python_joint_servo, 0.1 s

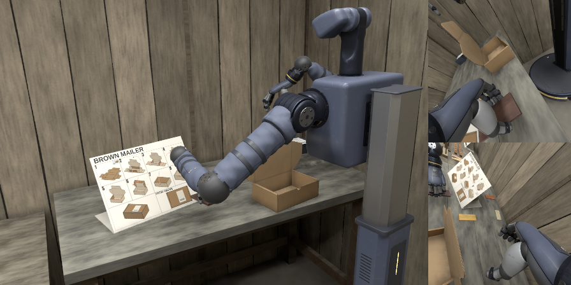R joints 71 39 -49 116 70 -89 26, 500 -99 1163, 0 0 -100, 77 64 0, 76, tips 15 1 124, 21 92 126, 4 92 125, -13 93 122, -27 91 109. L joints 6 56 -10 98 -87 83 103, 402 338 893, 0 -2 -100, -2 100 -2, 50, tips 16 -7 124, 21 -72 126, 4 -72 125, -13 -71 122, -27 -67 109. Torso joints 769. Base. Camera -720 1014 1522, 81 -51 -30, -54 -84 -4
right.servo_j([1.233, 0.681, -0.854, 2.027, 1.219, -1.556, 0.455])
right.gripper.move(0.076)
right.move_thumb(0.015, 0.001, 0.124)
right.move_index(0.021, 0.092, 0.126)
right.move_middle(0.004, 0.092, 0.125)
right.move_ring(-0.013, 0.093, 0.122)
right.move_little(-0.027, 0.091, 0.109)
left.servo_j([0.105, 0.979, -0.176, 1.719, -1.517, 1.457, 1.793])
left.gripper.move(0.050)
left.move_thumb(0.016, -0.007, 0.124)
left.move_index(0.021, -0.072, 0.126)
left.move_middle(0.004, -0.072, 0.125)
left.move_ring(-0.013, -0.071, 0.122)
left.move_little(-0.027, -0.067, 0.109)
torso.move(0.769)
base.move(0.000, 0.000, 0.000)

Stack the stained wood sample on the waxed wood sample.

right.servo_j([1.232, 0.682, -0.854, 2.025, 1.220, -1.554, 0.452])
right.move_index(0.021, 0.092, 0.125)
right.move_little(-0.028, 0.093, 0.108)
left.servo_j([0.300, 0.884, -0.302, 1.659, -1.577, 1.512, 1.843])
left.gripper.move(0.035)
left.move_thumb(0.016, -0.028, 0.122)
left.move_index(0.021, -0.062, 0.123)
left.move_middle(0.004, -0.065, 0.123)
left.move_ring(-0.013, -0.069, 0.122)
